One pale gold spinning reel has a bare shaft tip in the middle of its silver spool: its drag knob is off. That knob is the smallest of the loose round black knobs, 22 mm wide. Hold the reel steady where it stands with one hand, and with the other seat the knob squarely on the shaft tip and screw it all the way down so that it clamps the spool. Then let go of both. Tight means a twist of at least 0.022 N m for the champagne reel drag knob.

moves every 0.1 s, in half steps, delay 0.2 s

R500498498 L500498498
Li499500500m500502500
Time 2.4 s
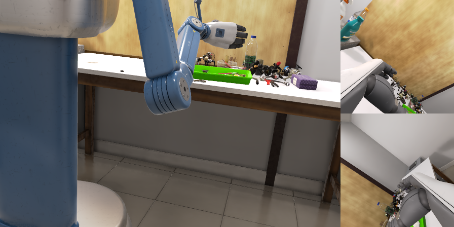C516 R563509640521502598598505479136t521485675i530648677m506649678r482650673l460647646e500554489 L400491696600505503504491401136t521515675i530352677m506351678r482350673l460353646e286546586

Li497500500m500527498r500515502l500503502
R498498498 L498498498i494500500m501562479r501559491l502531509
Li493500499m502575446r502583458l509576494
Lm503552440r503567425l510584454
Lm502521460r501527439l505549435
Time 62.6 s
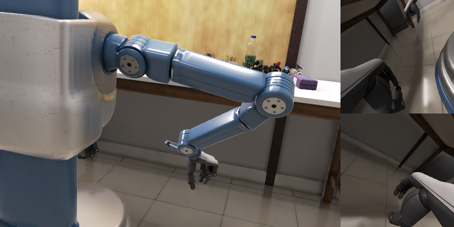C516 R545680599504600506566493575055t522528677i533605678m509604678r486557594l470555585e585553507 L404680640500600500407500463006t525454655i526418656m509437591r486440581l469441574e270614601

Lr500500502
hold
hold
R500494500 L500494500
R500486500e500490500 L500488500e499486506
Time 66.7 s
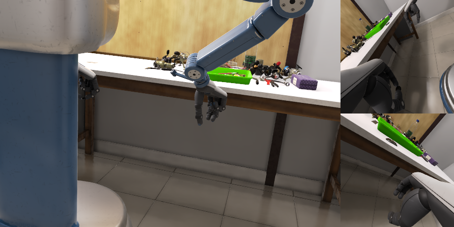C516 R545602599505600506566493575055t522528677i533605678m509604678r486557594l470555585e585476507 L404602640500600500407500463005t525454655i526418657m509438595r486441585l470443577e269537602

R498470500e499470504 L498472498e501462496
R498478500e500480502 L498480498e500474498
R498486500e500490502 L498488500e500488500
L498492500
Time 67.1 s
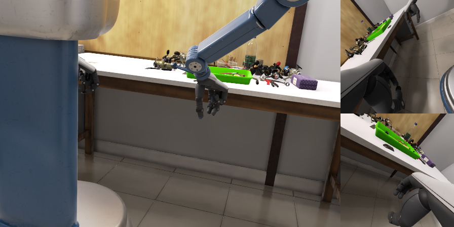C516 R545595599504600506566493575055t522528677i533605678m509604678r486557594l470555585e585469507 L404595640500600500407500463005t525454655i526418657m509438595r486441585l470443577e270529602

hold
hold
R500490498 L500494500
R509470496500506500500 L508478500500504498500
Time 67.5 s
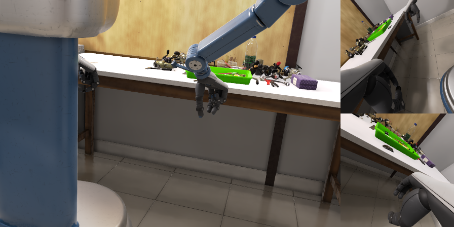C516 R545594599504600506566493575055t522528677i533605678m509604678r486557594l470555585e585467507 L404594640500600500407500463005t525454655i526418657m509438595r486441585l470443577e270527602

R519446496500512502500 L516456499500508498500
R532420495498518502500 L526434502500512500500
R538402494497522503500 L534422503500514500500
R540394494497524503500 L536416504500514500500
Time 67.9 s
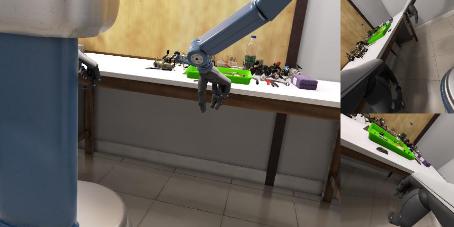C516 R548587598504600505570493571055t522528677i533605678m509604678r486557594l470555585e585462506 L407588641500600500406500467005t525454655i526418657m509438595r486441585l470443577e270527604

R541394492497524503500 L536414504498514500500
R541394492496524501500 L536414504498514500500
R542396493496524501500 L536416504498514500500i501503499m500500501r500500501
R542396495497524503500 L537416508500512500500t500496499i501504498r499500500
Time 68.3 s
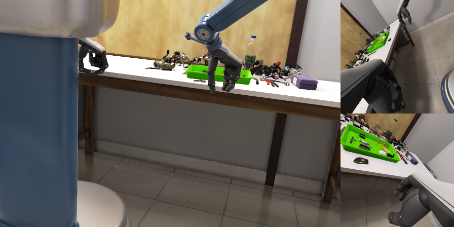C516 R557565597502600503582497557055t522528677i533605678m509604678r486557594l470555585e584445500 L415570642500600500403500477005t525454655i526418657m509438595r486441585l470443577e277527615

R538398502497524503500 L537420516500508500500m500500499r499500499l500500499
R523416538497524505500 L538430535498500500500i501505498m500499497r500499498l500499498
R504440575496522509500 L538440553498490500500i500504498r500499497
R491462600496518511500 L539450566498484500500r500499498
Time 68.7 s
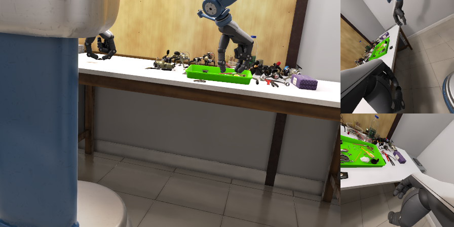C516 R566543597500600501591500541055t522528677i533605678m509604678r486557594l470555585e581430492 L423553644500600501401500484005t525454655i526418656m509438595r486441585l469443577e288528629

R483474609496516511500 L539454568500482500500i500503499m500500501r500500501l501500501
R480478610496516511500 L537454567500482498500t499497498m500501502r500501502l501501502
R478478610496516511500 L535452567502482498500m500501503r500501502
R479478608497516512500e506598622 L535456567502484500500
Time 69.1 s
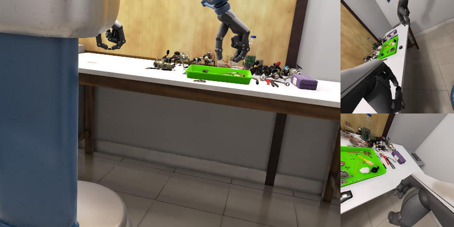C516 R564536618491600499596509528055t522528677i533605678m509604678r486557594l470555585e586449505 L431543659500600499404500473005t525454656i526418657m509437594r486440584l469442576e301527640

R479478608497516512500 L539460568500484500500
R480476610498516510500 L542466570498484500500
R479480608498516510500 L544470571498486500500t501496499i501504498
R477482606499514512500 L546472571498486500500m500499499r500500499
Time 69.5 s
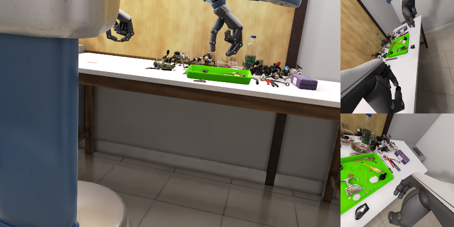C516 R559531641480598497597520515055t522528677i533605678m509604678r486557594l470555585e587470530 L440534674500600498408499461005t524454655i525418657m509438596r486441585l470443577e314525649

R475486605501514513500e471536614 L544470571498486500500m500499498r500499498l500499499
R473494605503514513500e475506607 L544470571498486500500t501495498i501505498m500499497l500499498
R471498604503514515500e479482598 L546472571498486498500m500500497r499499498
R474498603505512515500e473488595 L546474571498486498500r499500498l500500498
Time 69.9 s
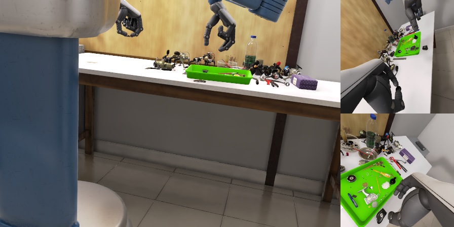C516 R554528664470595498595530504055t522528677i533605678m509604678r486557594l470555585e582481556 L450528690499600494412496452005t524454655i526418657m509437595r486440584l469442576e327521658

R474498603505512515500e464508592 L544472571500486500500
R471502604505514515500e457512593 L544472571500486500500
R471502604505514515500e451514592 L544472571498486500500
R472500602505512513500e448510591 L544472571498484498500
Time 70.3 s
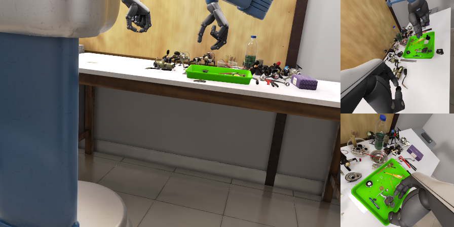C516 R547528687458591502591542495055t522528677i533605678m509604678r486557594l470555585e576479577 L460523705499600491418494443005t525454655i526418657m509437592r485441582l469442574e341515664

R472502602505512513500e444504590 L544472571498484498500
R473500605505514513500 L544472571500486500500
R474504603505514513500 L542472569500486500500
R470512600506512510500 L535478555500488498500
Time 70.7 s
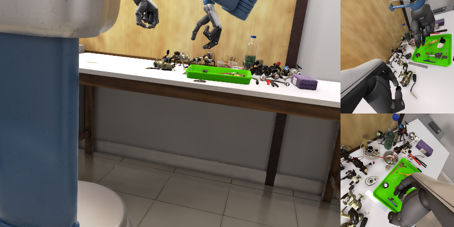C516 R540528710447585506584553488055t522528677i533605678m509604678r486557594l470555585e565480596 L470517721500599487424491435005t525454655i526418657m509437592r485441582l469442574e354507670

R469522596505508505500 L524484540502492498500
R473522576 L510490521502496498500
R478520553
R491510525
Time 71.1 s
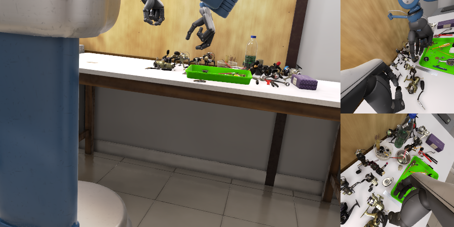C516 R533532732441580510578560483055t522528677i533605678m509604678r486557594l470555585e549479615 L477513732500599485429490430005t525454655i526418657m509437592r485441582l469442574e366498673

R499504506
L498498498
hold
hold
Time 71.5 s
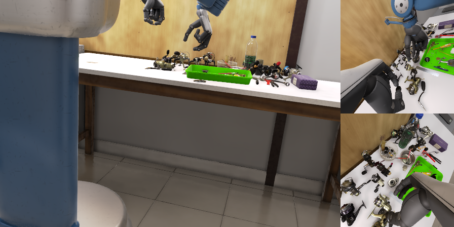C516 R532534737442581511579559483055t522528677i533605678m509604678r486557594l470555585e543478621 L477513733501599486429491430005t525454655i526418657m509437592r485441582l469442574e366498673

hold
R497496497
hold
hold
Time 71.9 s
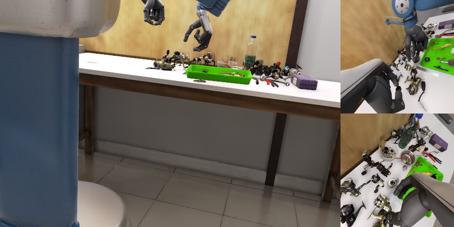C516 R532534737442581512579559483055t522528677i533605678m509604678r486557594l470555585e543478620 L477514733501599486429491430005t525454655i526418657m509437592r485441582l469442574e366498673

hold
L497498497
R497496497
hold
L497496497
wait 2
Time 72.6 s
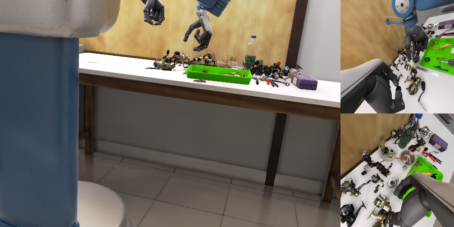C516 R532534737442581512579559483055t522528677i533605678m509604678r486557594l470555585e543478620 L477513732501599486429491430005t525454655i526418657m509437592r485441582l469442574e366498673

R492508500t500502500i500499500
R487522501500498502500t500506499i500497499m500498499r500501498l501500499
R483536504t500501500i500499500m500499500r500501500l501500500
R480542506502496500500r500500501
R476544505e477514513
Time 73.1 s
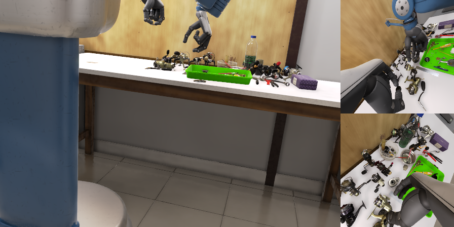C516 R531537737442580511579560484052t522530676i533603678m509604678r486557593l470555584e542479620 L477513732501599486429491430005t525454655i526418657m509437592r485441582l469442574e366498673

R475542503502498500500e476514515
R471540502e473514519
R469538503t500502500i500498500m500499500
R473530502500500498500t500505500i500495500m500495500
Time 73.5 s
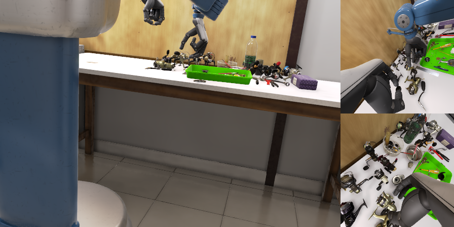C516 R526547739441580510579560486052t522530677i534604678m509603678r486557594l470555585e539483621 L477513732501599486429491430005t525454655i526418657m509437592r485441582l469442574e366498673

R482520500i500495500
R490508498t500504500i500495500m500495500
Rt500504500i500495500m500495500
Ri500495500m500495500
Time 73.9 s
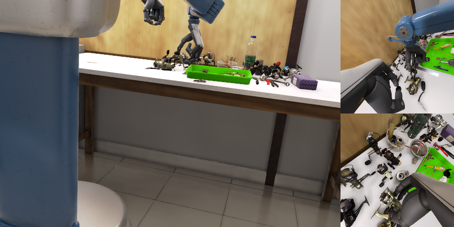C516 R521554740441580510579560486044t522534677i533599678m509599678r486557594l470555585e536486622 L477513732501599486429491430005t525454655i526418657m509437592r485441582l469442574e366498673

Rt499504500i500495500m500495500
Rt499504500i500495500m500495500
Rt500504500i500495500m500501500
Rt500505500i500494500m500502500
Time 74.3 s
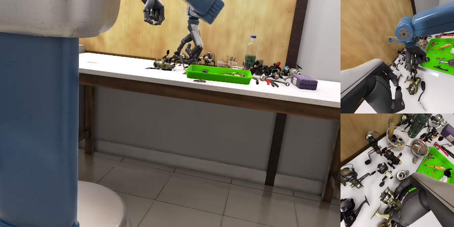C516 R521554740441580510579560486034t522538677i533593678m509593678r486557594l470555585e536487622 L477513732501599486429491430005t525454655i526418657m509437592r485441582l469442574e366498673

Rt500501500i500499500m500499500
Rt501513497i499493498m500492498r500500498l500500498
R496498499t503527491i498487495m499486495r500500496l500500496
Rt504536486i497481493m499483493r500500496l501500496
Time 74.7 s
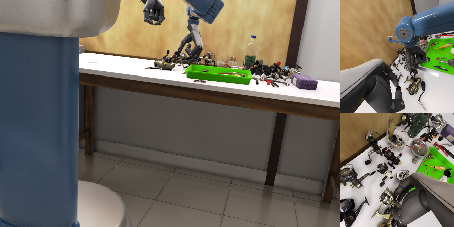C516 R521554740441580510579560486029t521541677i534589679m509593678r486557594l470555585e536486622 L477513732501599486429491430005t525454655i526418657m509437592r485441582l469442574e366498673

Rt504534487r500500496l501501496
Rt504532489r500500496l501501496
Rt503525492i498485495m500487495r500500496
Rt503523493m500488496r500501496l500501497
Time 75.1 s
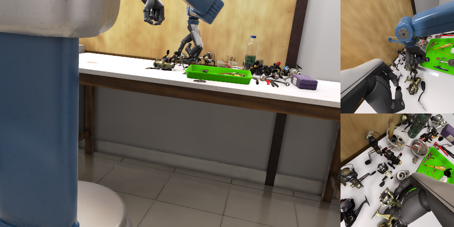C516 R521554740441580510579560486023t521544676i534589678m509589677r486557589l470556580e536486622 L477513732501599486429491430005t525454655i526418657m509437592r485441582l469442574e366498673

R498496498r499501496l500501497
R500488498504500499500t503528491i497484495m499486495r499501496l500501497
R502478498511498498500m499487495r499501496l500501497
R505468497519496498500t503524492i497486495m499488495l500501498 L506494499
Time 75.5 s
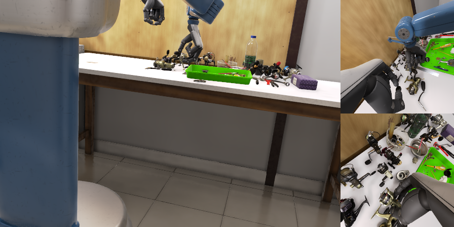C516 R521554740441580510579560486024t521544676i534588678m509589677r486557584l470557576e536486622 L477513732501599486429491430005t525454655i526418657m509437592r485441582l469442574e366498673

R505464495525496497500t503525492i497484495m499487495r500502498l500501498 L516492501
R506468493529494498500r500502499l500501499 L524490501
R504476493529494498500t503529490i498482494m499485494r500502499 L524490501
R504482493529494498500t504532488i497480493m499483493r499502499 L522490503502498498500
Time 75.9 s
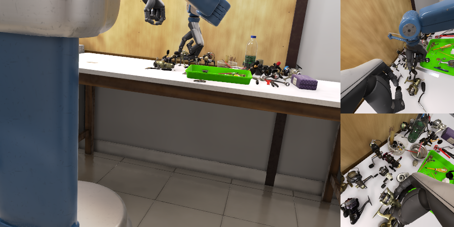C516 R522549740443580519581559495024t521544676i534589678m509589678r486558580l469559572e544489616 L479513733501599486429491430005t525454655i526418657m509437592r485441582l469442574e368497673

R502486492531494499500t504534487m499483492 L520492504
R502486492531494499500 L520492502
R502484492531496499500e529520453 L522492501
R500486492529496498500 L522490503
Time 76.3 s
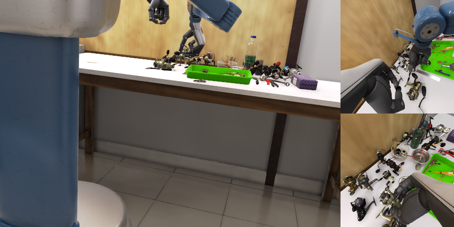C516 R523545740443575533582556512023t521545676i534589678m508589678r485561579l469559572e553494604 L484512734501599486430491429005t525454655i526418657m509437592r485441582l469442574e373494673

R500488490529494498500 L522492503
R500490490531494500500 L522492501
R500492490531496500500 L520494500
R497494487531496500500 L520490500
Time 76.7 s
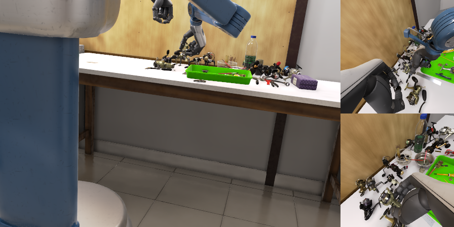C516 R524542739443568547582550527023t521545676i534589678m508589678r485561579l469559572e560498592 L490510735501599486430491429005t525454655i526418657m509437592r485441582l469442574e378492673

R495494487531494500500 L522490501
R496494489530494502500 L522492501
R498494489530496502500 L522494501
R496496489530496502500e501528459 L522492501
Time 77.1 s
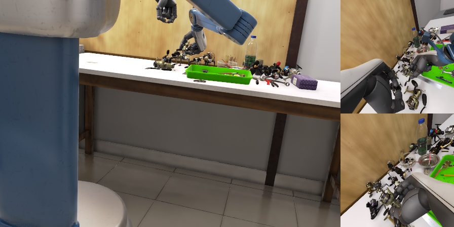C516 R524541738441556558581543541023t521545676i534589678m508589678r485561579l469559572e563504580 L495509736501599486430491429005t525454655i526418657m509437592r485441582l469442574e383489673

R496496489533496501500e498530461 L520490502
R496496489533496501500e491534465 L520492500e527476498
R496496489531496500500e484540468 L522492501e524470501
R496494489530496502500 L522492501e520468502
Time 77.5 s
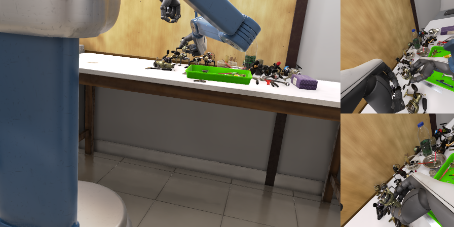C516 R524539737438541567579533552023t521545676i534589678m508589678r485561579l469559572e565509570 L500508737501599486430491429005t525454655i526418657m509437592r485441582l469442574e388486673

R496498491530494502500 L522492503e524468501
R496496491531496500500 L532498503e533464497
R496496491531496500500t505533488i497479492 L544504505e544458493
R496498491524496501500 L550510505e549452490
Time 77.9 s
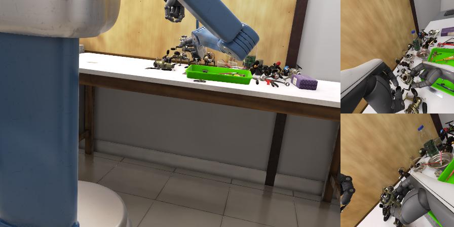C516 R523538735435526572576521562023t521545676i534589678m508589678r485561579l469559572e562517563 L506507737501599486430491429005t525454655i526418657m509437592r485441582l469442574e391480673

R497496495518498502500 L552510507e557452484
R498494498512500503500 L542516503e552460485
L529524498e539474488
L513520499e520488492
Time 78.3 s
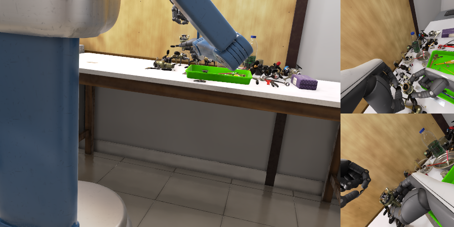C516 R523537734433513573574510567023t521545676i534588678m508589677r485561579l469559572e556526559 L517510739501599486430490430005t525454655i526418657m509437592r485441582l469442574e401470671

L500510498e511494498
L497504497e507498497
L497500497
hold
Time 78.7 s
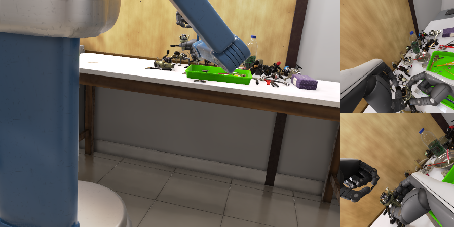C516 R523537734433511573574509567023t521545676i534588678m508589677r485561579l469559572e555528558 L521514740501599486430491429005t525454655i526418657m509437592r485441582l469442574e404466671

hold
hold
hold
hold
hold
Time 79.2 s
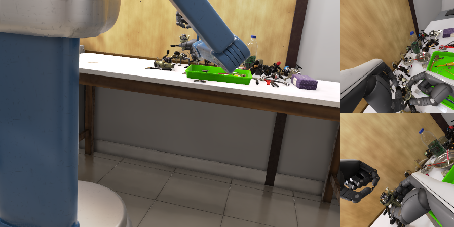C516 R523537733433511573574509567023t521545676i534588678m508589677r485561579l469559572e554528558 L522515740502599487430492429005t525454655i526418657m509437592r485441582l469442574e403467671

hold
R496496499 L495496497
L493496496
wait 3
L497502497
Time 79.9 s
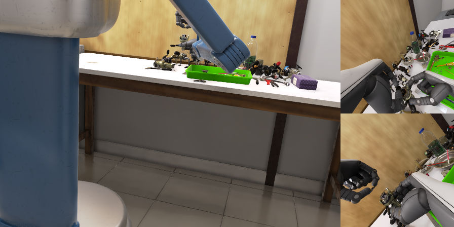C516 R523537734433511573574509567023t521545676i534588678m508589677r485561579l469559572e554528559 L521514739502599487430492429005t525454655i526418657m509437592r485441582l469442574e402467671

L497508497e511494494
L495516495e505496497
L495516495500500498500e500500498
L495518495e503502497
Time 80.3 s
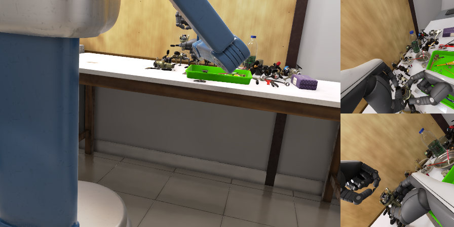C516 R523537734433511573574509567023t521545676i534588678m508589677r485561579l469559572e554528559 L521516739501599487430491429005t525454655i526418657m509437592r485441582l469442574e402467671

L495516495e507498497
L497510495e510498494
L497506495e507492495
L497504495e511488496
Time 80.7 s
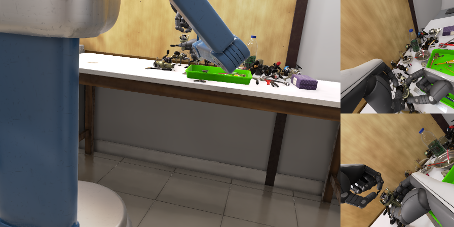C516 R523537734433511573574509567023t521545676i534588678m508589677r485561579l469559572e554528559 L521521739502599487430492429005t525454655i526418657m509437592r485441582l469442574e400467672

Le513492495
L496498499
Le511490494
hold
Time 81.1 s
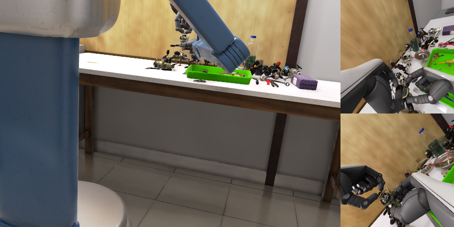C516 R523537734433511573574509567023t521545676i534588678m508589677r485561579l469559572e554528558 L521522739502599487430492429005t525454655i526418657m509437592r485441582l469442574e399465673

hold
hold
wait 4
Rt506532488i496478492m500482492 L497500495
hold
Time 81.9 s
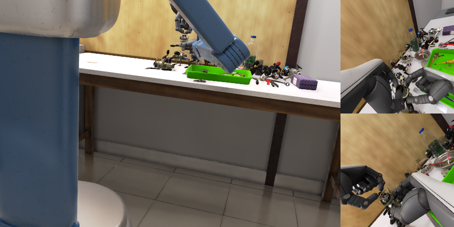C516 R523537734433511573574509567023t520545676i534588678m508589677r485561579l469559572e554528559 L521522739502599487430492429005t525454655i526418657m509437592r485441582l469442574e399464673

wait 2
L497496497
Le514494493
L498496498
Le514488493
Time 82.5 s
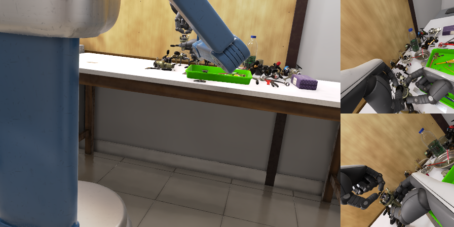C516 R523537734433511573574509567023t521544676i533588678m509589677r485561579l469559572e554528558 L521522738502599487430492429005t525454655i526418657m509437592r485441582l469442574e399464673

hold
Le513488495
L499498496
Le514488493
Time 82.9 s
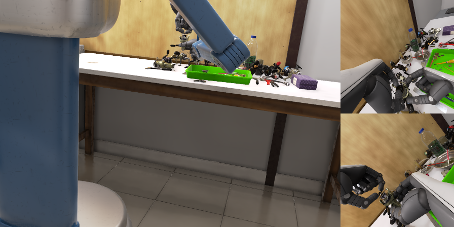C516 R523537734433511573574509567023t521544676i533588678m509589677r485561579l469559572e554528558 L521522739502599487430492429005t525454655i526418657m509437592r485441582l469442574e399461674

L497496493
L495496495
hold
L495498497
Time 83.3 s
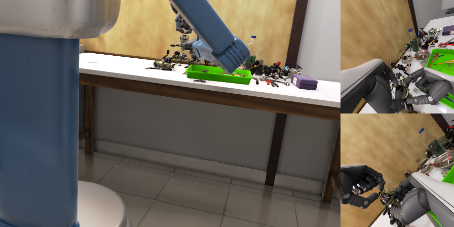C516 R523537734433510573574509567023t521544676i533588678m509589677r485561579l469559572e555528558 L521522738502599487430492429005t525454655i526418657m509437592r485441582l469442574e399458674

L494498499
hold
L496498499
L496498499
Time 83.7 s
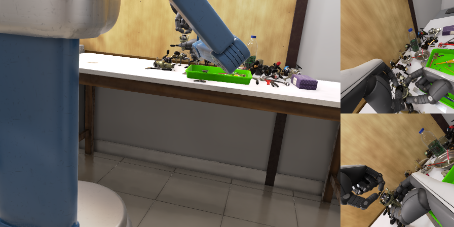C516 R523537734433511573574509567023t521544676i533588678m509589677r485561579l469559572e555528558 L521522738502599487430492429005t525454655i526418657m509437592r485441582l469442574e398458674

L498498500
hold
L498498498
L499498496
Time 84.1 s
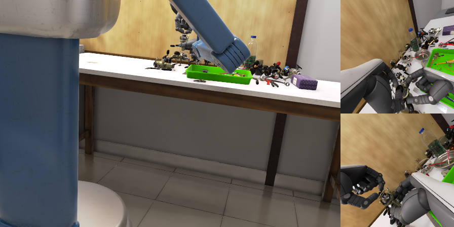C516 R523537734433511573574509567023t521544676i533588678m509589677r485561579l469559572e555528559 L521522739502599486430492429005t525454655i526418657m509437592r485441582l469442574e399459674

hold
L499498496
L497498495
L497498493
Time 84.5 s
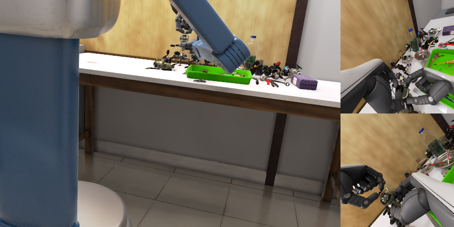C516 R523537734433511573574509567023t521544676i533588678m509588677r485561579l469559572e555528559 L521522739502599486430492429005t525454655i526418657m509437592r485441582l469442574e399459674

hold
L495498495
hold
L493498494
